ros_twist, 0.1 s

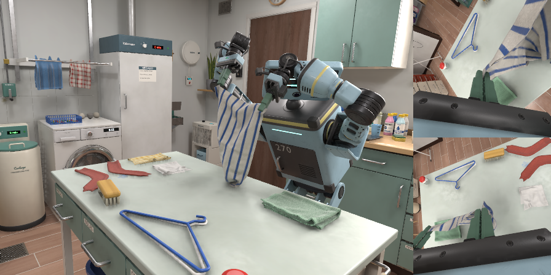R 554 -75 1284, 56 9 -82, -2 -99 -12, 1. L 552 144 1196, 64 -2 -77, -71 -39 -58, 2. Base. Camera 1402 835 1300, -64 -74 -20, -76 65 3

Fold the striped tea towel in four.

right_twist: {linear: {x: -0.005, y: -0.057, z: 0.008}, angular: {x: -0.14, y: 0.02, z: 0.05}}
right_gripper: {position: 0.003}
left_twist: {linear: {x: -0.003, y: -0.037, z: 0.105}, angular: {x: 0.36, y: 0.12, z: -0.26}}
left_gripper: {position: 0.000}
cmd_vel: {linear: {x: 0.000, y: 0.000}, angular: {z: 0.00}}
